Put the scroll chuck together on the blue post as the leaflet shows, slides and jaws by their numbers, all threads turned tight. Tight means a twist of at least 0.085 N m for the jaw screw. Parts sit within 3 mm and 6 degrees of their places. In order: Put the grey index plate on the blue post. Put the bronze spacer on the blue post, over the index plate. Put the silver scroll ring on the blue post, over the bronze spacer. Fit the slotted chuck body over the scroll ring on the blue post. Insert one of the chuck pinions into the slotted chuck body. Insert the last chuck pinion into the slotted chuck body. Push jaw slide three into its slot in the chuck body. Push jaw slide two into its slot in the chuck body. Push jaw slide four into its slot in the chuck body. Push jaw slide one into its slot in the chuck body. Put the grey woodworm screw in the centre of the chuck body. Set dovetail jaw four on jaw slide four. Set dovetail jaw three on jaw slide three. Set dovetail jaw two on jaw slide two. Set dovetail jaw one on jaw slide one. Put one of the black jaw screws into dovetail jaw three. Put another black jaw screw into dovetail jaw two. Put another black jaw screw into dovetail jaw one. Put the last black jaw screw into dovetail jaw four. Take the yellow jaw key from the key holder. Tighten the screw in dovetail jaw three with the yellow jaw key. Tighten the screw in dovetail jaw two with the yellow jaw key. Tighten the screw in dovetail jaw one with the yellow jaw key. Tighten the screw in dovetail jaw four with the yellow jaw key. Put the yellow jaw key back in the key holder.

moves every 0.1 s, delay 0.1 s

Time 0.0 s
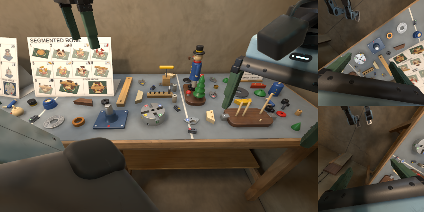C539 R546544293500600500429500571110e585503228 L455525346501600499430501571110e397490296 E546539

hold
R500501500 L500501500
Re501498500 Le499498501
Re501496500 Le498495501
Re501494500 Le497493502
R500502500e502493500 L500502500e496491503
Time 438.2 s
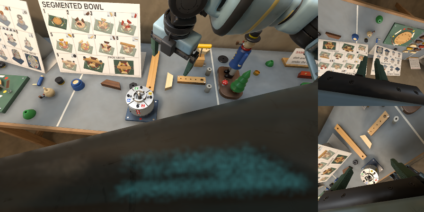C561 R517579338493597523581519445110e598539321 L383558312485582556402480503021e362526210 E485560

R546477524510500502500e545492476
R546477523510500503500
R546477523510501503500
R546476523510500502500
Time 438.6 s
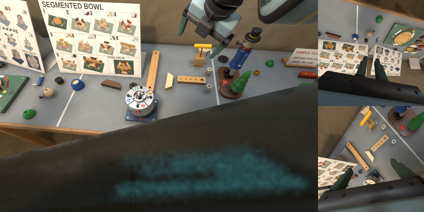C561 R537569348489592537580530449110e617537310 L383558312485582556402480503021e362526209 E485560

R546477523510500502500
R545478522510500503500
R541481520509500502500
R534485517507500502500
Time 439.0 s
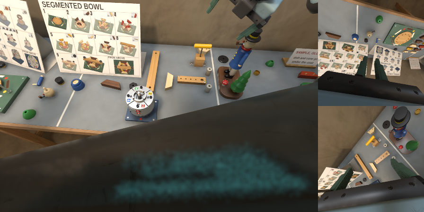C561 R556559358486585550579541454110e630537297 L383558312485581556402480503021e362526209 E485560

R522496511505501501500
R511506505
R503507502501500500500
hold
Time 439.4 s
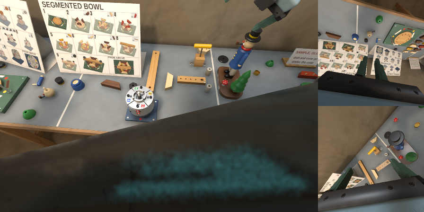C561 R564558362485582555578544456110e634538292 L383558312485582556402480503021e362526209 E485560

hold
hold
hold
hold
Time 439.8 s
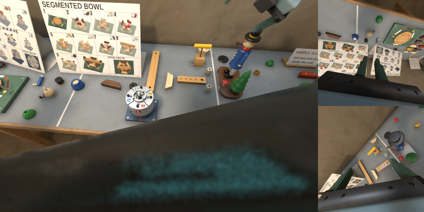C561 R564558362485582556578545456110e634538292 L383558312485582556402480503021e362526210 E485560

hold
hold
hold
hold
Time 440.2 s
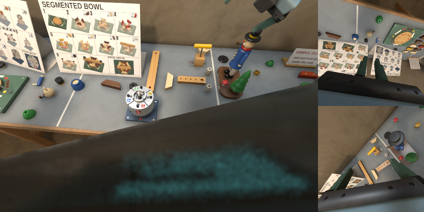C561 R564558362485582556578545456110e634538292 L383558312485582556402480503021e362526209 E485560

done
